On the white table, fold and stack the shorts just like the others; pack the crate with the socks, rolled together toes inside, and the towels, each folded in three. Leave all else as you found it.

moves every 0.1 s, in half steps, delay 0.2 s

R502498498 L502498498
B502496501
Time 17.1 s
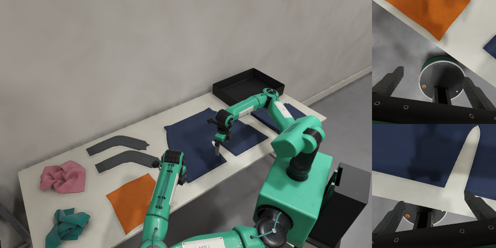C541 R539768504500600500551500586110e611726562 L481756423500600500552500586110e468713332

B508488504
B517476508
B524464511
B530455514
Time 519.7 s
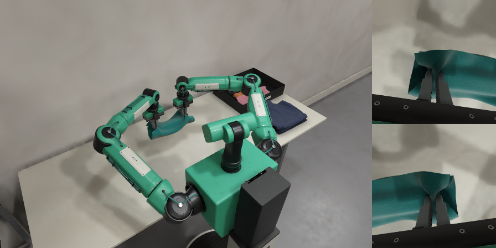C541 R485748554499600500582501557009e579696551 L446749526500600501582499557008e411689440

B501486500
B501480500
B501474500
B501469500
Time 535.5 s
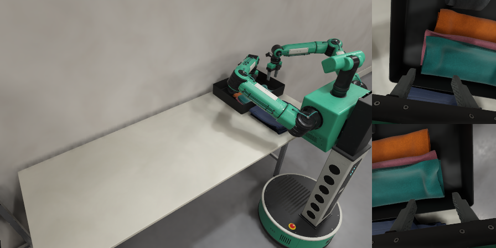C541 R649760680500600500582501557068e742702675 L600762646500600500582500557067e564694561

R500500500
hold
hold
hold
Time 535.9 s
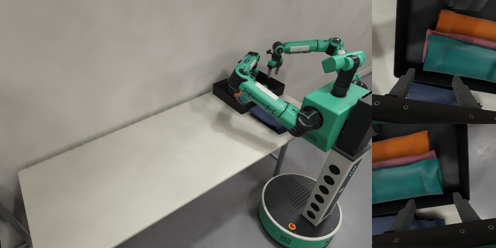C541 R649757680500600499582501557071e743700675 L600758645500600500582500557070e565692559

hold
R504492494502500500505 L503492492500500500505
R507486488500500498509 L503484486500500500510
R511480483 L505478480
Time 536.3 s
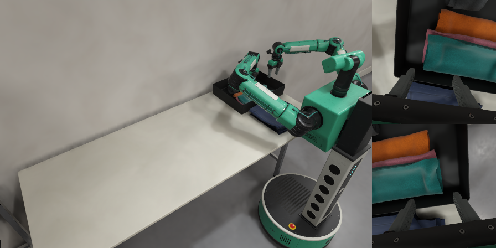C541 R649757680500600500582501557074e743700675 L600758645500600500582500557071e565692559

R513478479500500500506 L508478474500500500505
R518476473 L510478469
R522476465500500500504 L513476461500500500505
R527474458 L517472449
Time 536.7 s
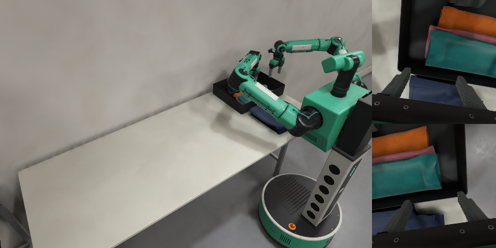C541 R652752676500600500582500557086e746698674 L601754640500600500582500557085e563689556

R531472450500500500506e525482492 L520470437500500500505
R538468440 L523468429e489478455
R540468434500500500504 L523468423500500500505e489476451
R542470435 L525468421e487480449
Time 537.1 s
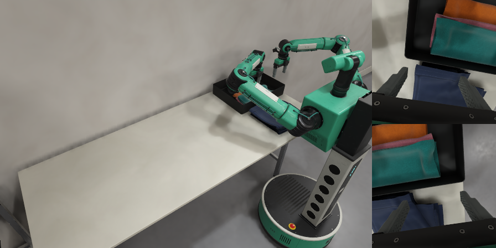C541 R658747666500600500582500557096e752694672 L605748628500600500582500558095e560685547

R542472435500500500506 L525470421498500498505e489484451
R542474435 L525470423
R540474438498500500504 L525472427500500500505
R535478446 L522478435
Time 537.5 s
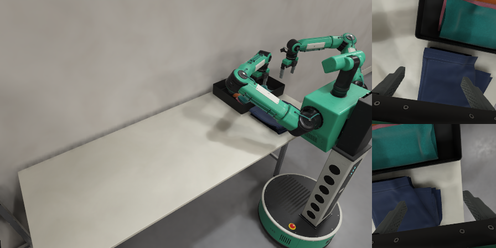C541 R667741652499600501582500557106e759691670 L610742612500600500582500558105e558681535

R531482452 L520482445
R527486460 L517484453
R522486465e510488493 L517486459
R520488469 L514488463
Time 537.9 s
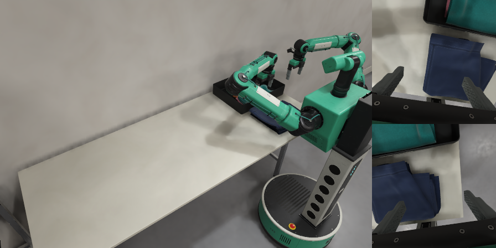C541 R674738642499600500582501557110e764690668 L614738600499600501582500557110e557679527

R520490471 L512490467
R518492473 L512492471e501494484
R515492477 L512494475e503494486
L507496484
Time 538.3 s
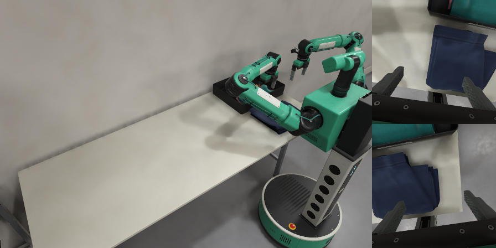C541 R678736636500600500582500557110e766688667 L617736593500600501582500557110e557678523

R504498494
hold
hold
hold
